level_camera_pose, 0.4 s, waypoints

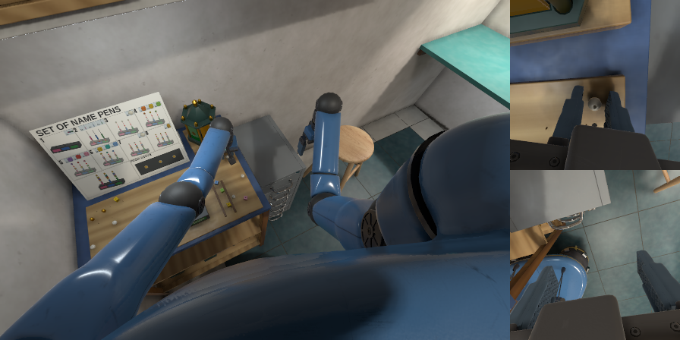R 227 701 506, 0 100 0, 94 0 35, 94. L -122 782 525, -4 98 17, 98 1 20, 28. Base. Camera 807, 0 87 50, 100 0 0
R557675376500600500594500535094 L470695381496598517598501520028 B500500500

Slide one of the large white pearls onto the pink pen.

L470696381496598517598500520016
